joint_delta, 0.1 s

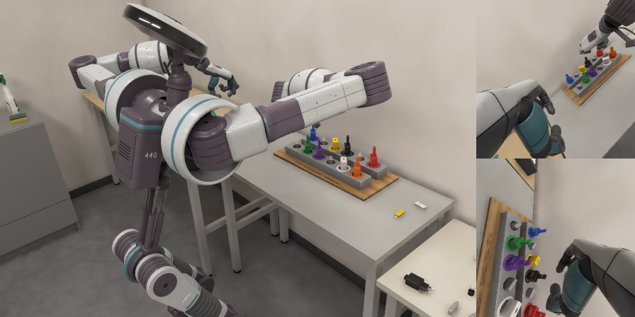R joints 120 22 -112 111 36 -79 48, 739 15 243, 44 -54 -72, 77 64 -1, 15, tips 25 33 133, 26 83 135, 9 54 93. L joints 91 94 -64 132 78 -60 27, 532 395 327, 0 1 -100, -97 26 0, 15, tips 24 -33 133, 26 -82 135, 9 -55 92. Torso joints 497. Base. Camera -471 -1040 1008, 51 70 -50, 77 -63 -9

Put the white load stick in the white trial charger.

R499500500499500501500501t500500500i500500501m500500500 L500499500500499499501501t500500500i500500500m500500500 B508470510
